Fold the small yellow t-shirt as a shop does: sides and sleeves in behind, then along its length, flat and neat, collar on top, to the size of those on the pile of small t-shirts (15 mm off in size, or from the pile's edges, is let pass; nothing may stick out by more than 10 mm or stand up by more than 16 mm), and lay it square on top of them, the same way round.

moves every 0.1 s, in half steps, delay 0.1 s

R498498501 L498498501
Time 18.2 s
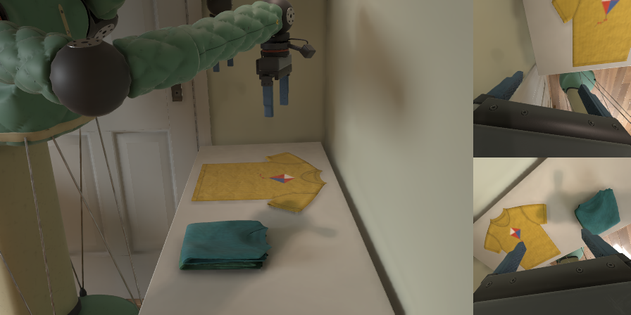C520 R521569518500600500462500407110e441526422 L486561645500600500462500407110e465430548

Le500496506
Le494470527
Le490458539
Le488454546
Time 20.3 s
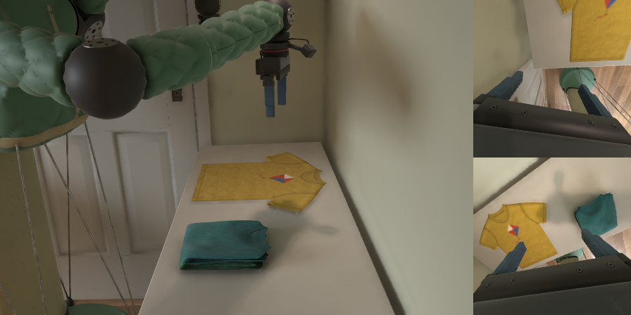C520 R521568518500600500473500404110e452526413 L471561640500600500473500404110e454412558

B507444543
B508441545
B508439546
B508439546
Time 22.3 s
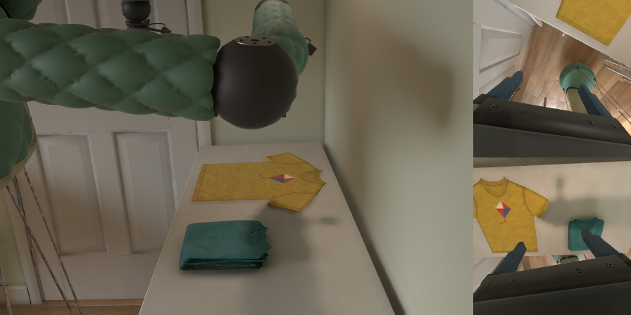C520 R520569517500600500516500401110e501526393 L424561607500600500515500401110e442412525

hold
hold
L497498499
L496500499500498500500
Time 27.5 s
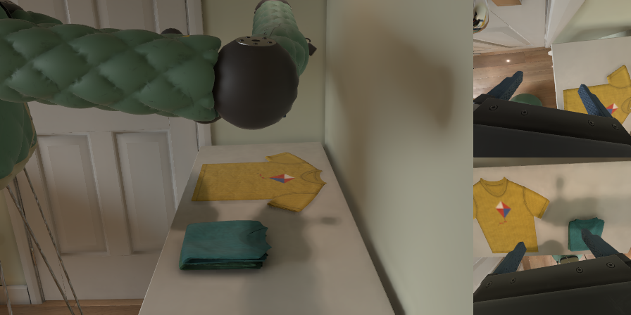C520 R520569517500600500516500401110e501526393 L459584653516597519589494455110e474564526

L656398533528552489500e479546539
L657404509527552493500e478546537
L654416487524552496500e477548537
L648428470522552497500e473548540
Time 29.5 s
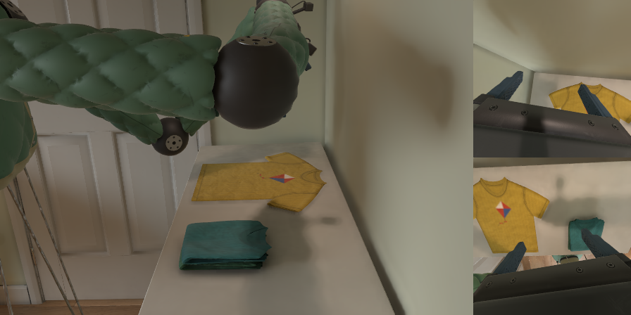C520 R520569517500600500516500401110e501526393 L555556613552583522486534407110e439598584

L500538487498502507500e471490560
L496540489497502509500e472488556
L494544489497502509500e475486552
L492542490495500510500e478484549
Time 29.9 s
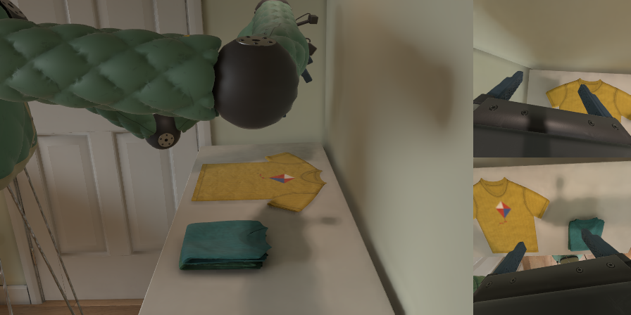C520 R520569517500600500516500401110e501526392 L555566610546586520483531406110e431597597

L488546489494500513500e480482547
L485544492492500513500e482480542
L482544496490498516500e485478539
L478542497490496516500e489478537
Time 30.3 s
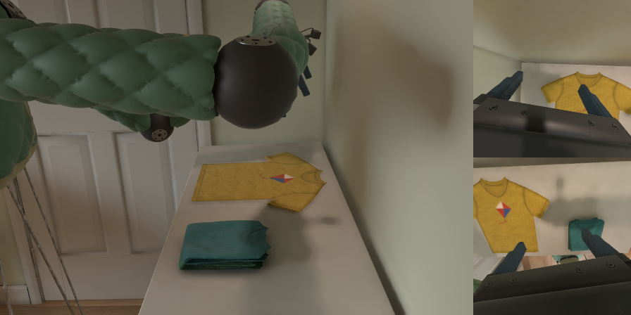C520 R520569517500600500516500401110e501526392 L553576609538591516481525405110e425593607

L478540499490494516500e490478535
L477536499490494516500e492476532
L475530500490492516500e494476527
L473530502490492516500e496476525
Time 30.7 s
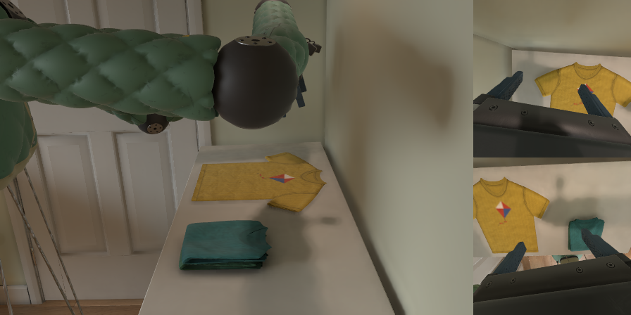C520 R520569517500600500516500401110e501526392 L548585609526596511483516403110e421589616

L474526504490492516500e499478522
L475520506490492514500e500478519
L477518506492492513500e501480516
L477516506494492513500e502482514
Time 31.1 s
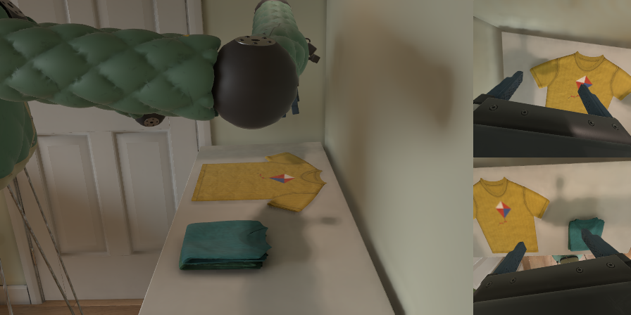C520 R520569517500600500516500401110e501526392 L543592611514599506488507401110e419585622

L478514503494492513500e504484511
L478512505495494510500e503484509
L481508506497494509500e504486507
L485506505496494508500e508490504
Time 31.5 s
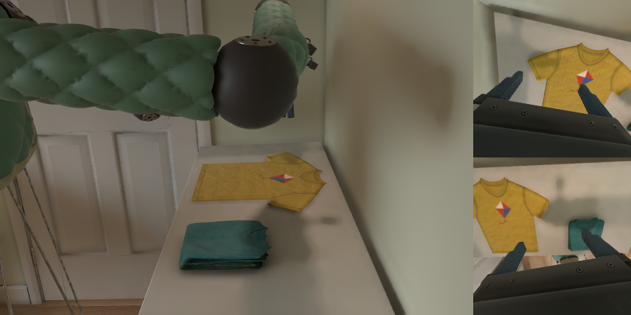C520 R520568517500600500516500401110e501526392 L538595613505600502493503400110e417582626

L488502502496496506500e509492501
L490500501497498505500e509492497
L492500501e511496494
Le511498494
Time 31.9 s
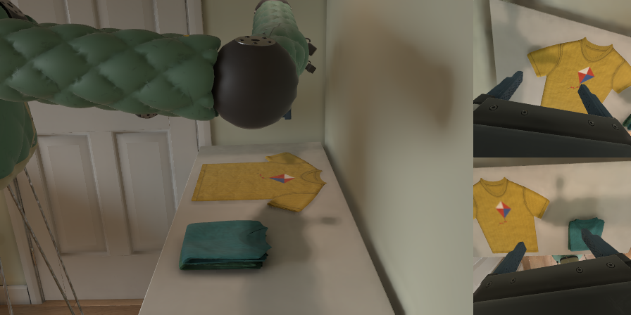C520 R520568517500600500516500401110e501526392 L536597614500600500496500400110e416580627

L497498497500498500500
hold
L499496498500500500500
hold
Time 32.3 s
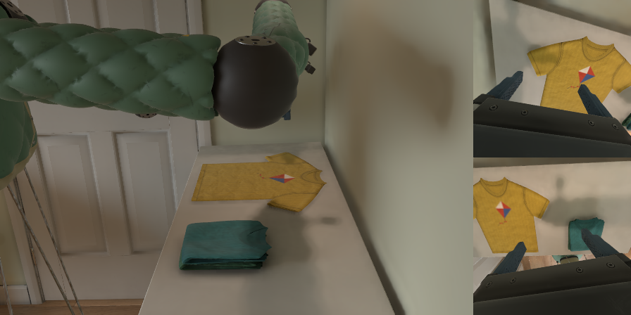C520 R520569517500600500516500401110e501526392 L536597614500600500496500400110e416581627

R492502501500500500493 L500498494500500500495
R472518518500504500500 L503506476e516490497
R450536533500508500486 L506516460500500500493e517482501
R442544540500510500500 L508518455e519480500
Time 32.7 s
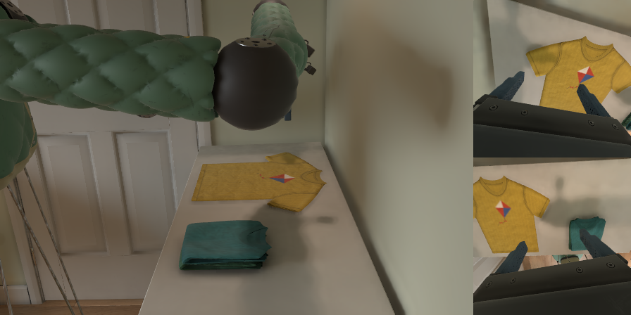C520 R516572520500600500514500401096e501529396 L537599611500600500496500400099e416579628

R442546540500510500493 L508520455500500500495e520482498
R445544537502508499500 L510518454e522482497
R447544537502508499493 L510518453500500500494e525486492
R449542536500510500500 L510518453e526498483
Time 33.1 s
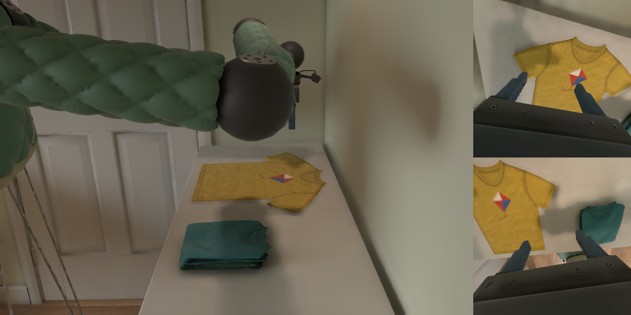C520 R503584530500600500506500400082e501536404 L539604600500600500496500400088e419575629

R450540533500510500493 L510518454500500500495
R450544533500508500500 L508520455
R452544533500508500493 L508520453499500498494
R454540532502510499500 L510520453
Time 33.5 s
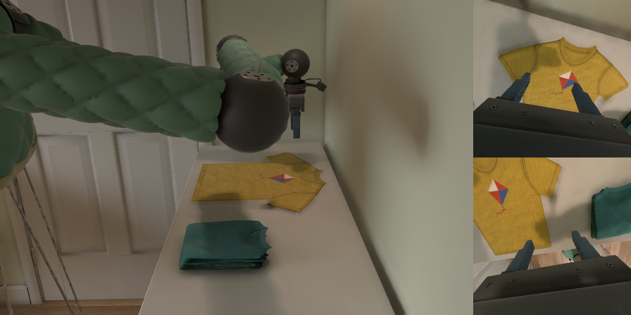C520 R493594538500600499499499400068e500543412 L542610590500600500496500400077e422577625

R456540532502510499492 L508518455500500500495
R457542529500508500500 L510518454
R461542528500508500497e489530537 L510518454500500500494
R461542528e489528537 L510520454
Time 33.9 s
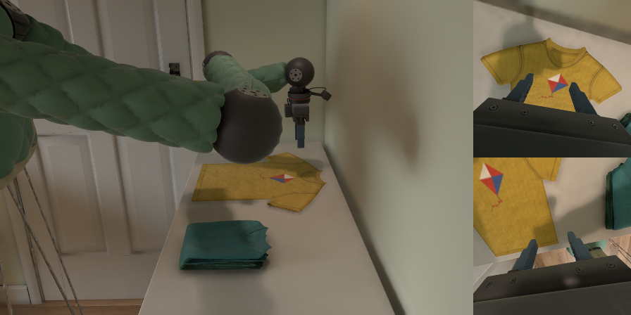C520 R485602544500600500492500400057e498550420 L544614582500600500496500400066e426581619

R462540525500498500497 L508520455500502500495
R460540526 L508518453
R462542525502496499497 L510518453500500500494
R466540524 L510518454
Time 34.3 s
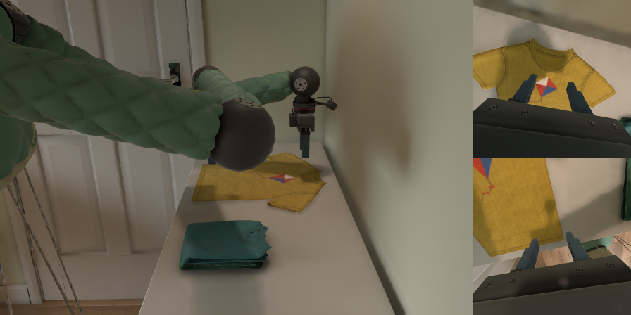C520 R477612550500600500493500400051e495556427 L546619572499600500496500400055e429584614

R467540521500498500496 L510520454500500500495
R467538521500498500500 L510520453
R467540521500496500497e485522532 L510520454499500498494
R471540520 L510518454
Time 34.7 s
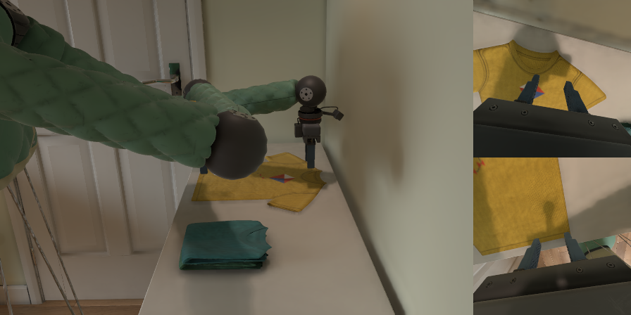C520 R470621556500600500495500400044e492561433 L549624562499600500496500400044e433586607

R474534517502498499500 L508518460
R484520508 L504510473
hold
hold
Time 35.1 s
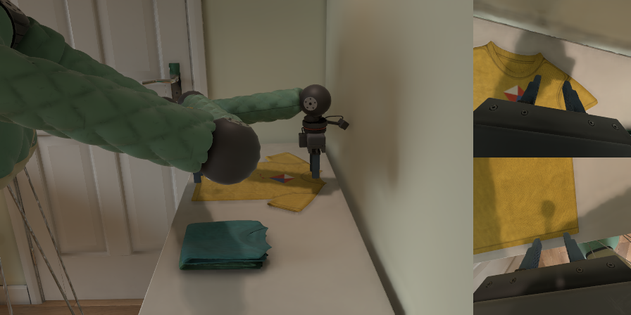C520 R466628559500600500496500400044e490564436 L551628556500600499496499400044e434588604

hold
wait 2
R497494497 L497492497
hold
hold
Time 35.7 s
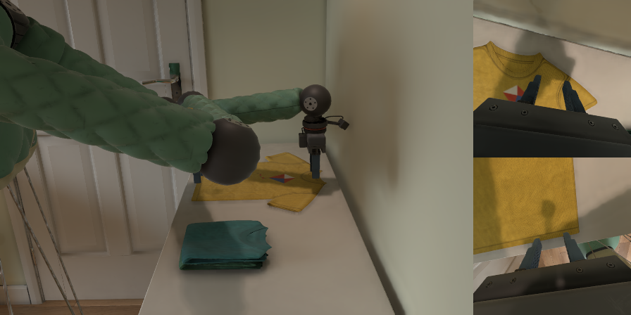C520 R465628559500600500496500400044e490564436 L550627556500600499496499400044e434588604

R499496498
hold
R499498498 L499498498
R497506497 L499506498
R495514497 L497514499
R496518499 L497518499503500501500
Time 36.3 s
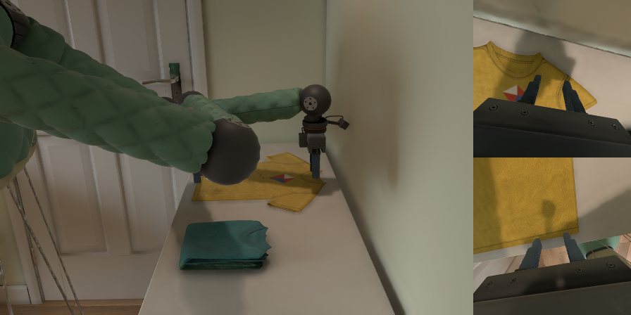C520 R465629559500600500496500400044e490565436 L550629556500600499496499400044e434588604

R497520499 L497520499
R497518499 L499520496
R497518499 L499520498
R496518499 L499518498
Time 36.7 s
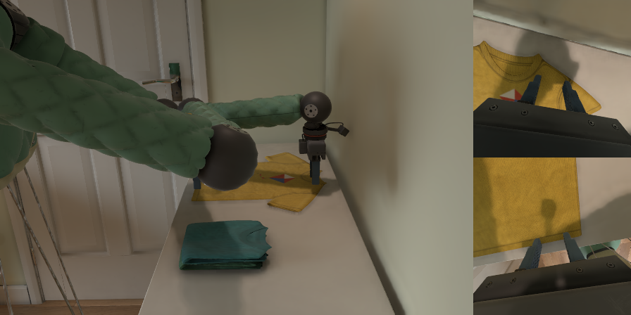C520 R465634559500600500496500400044e489567436 L550634556499600500496500400044e434590602

R496518499e496506508 L497516499
R497510499 L497508499
L499500498
hold
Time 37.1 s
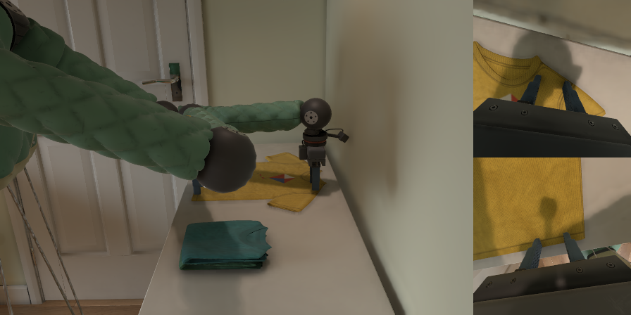C520 R465637559500600500496500400044e489568436 L550637556499600500496500400044e433591602

hold
R497498497 L497498499
R497500499 L497500499
hold
R499498498
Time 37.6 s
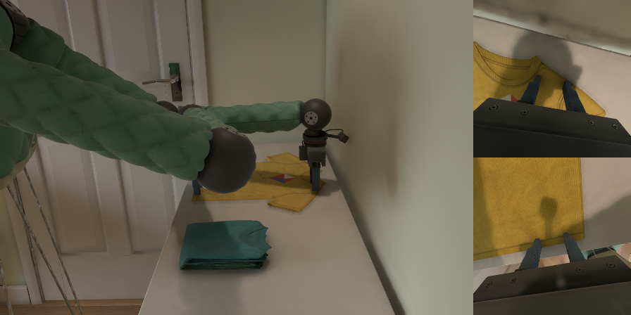C520 R465637559500600500496500400044e488568436 L550638556499600500496500400044e433591602

hold
hold
R497498499 L499498498
R497500499 L499500498
hold
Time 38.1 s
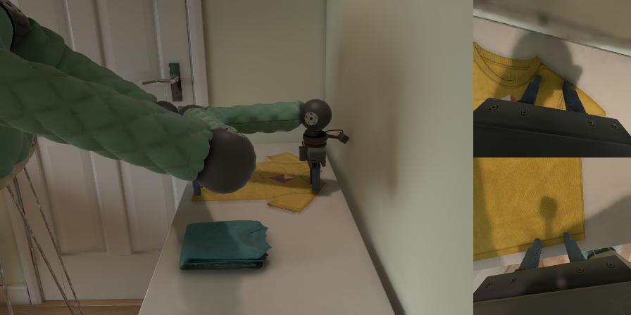C520 R465638559500600500496500400044e488568436 L551638556499600500496500400044e433591602

hold
hold
R499500498 L497498499
R499502498 L497500499
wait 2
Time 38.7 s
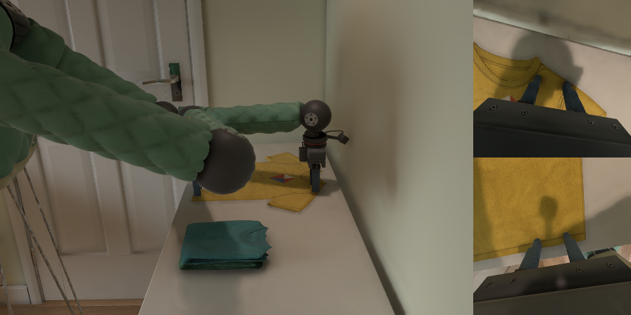C520 R465638559500600500496500400044e488569436 L550638556499600500496500400044e433591602

hold
L499498498
R499500498498500501491 L499500496500498500492
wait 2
L497500499500500500503
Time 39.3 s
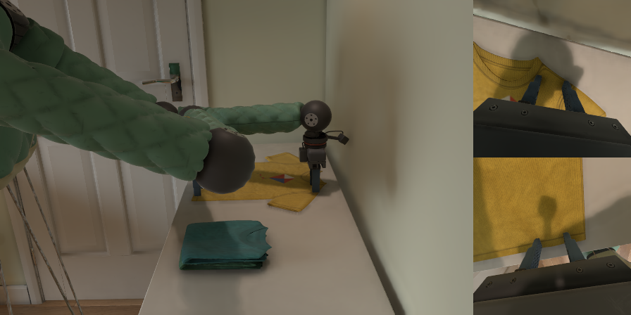C520 R465638559500600499496499400035e488569437 L550638556499600500497500400036e433591602

R497500497501500497497 L497500499500500500496
hold
R497500497500500500500
hold
